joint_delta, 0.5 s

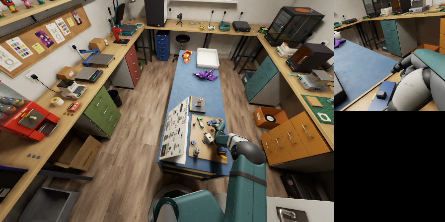R joints -54 76 80 -39 66, 451 611 854, -10 81 -58, 99 13 2, 67, tips 15 -9 123, 15 103 124, 6 43 74. Torso joints 743. Base. Head 77 55. Camera -44 243 1684, 13 56 -82, 98 -22 0

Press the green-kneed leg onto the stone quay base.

R495552440501521500t500500500i500499500m500500499 B500500500
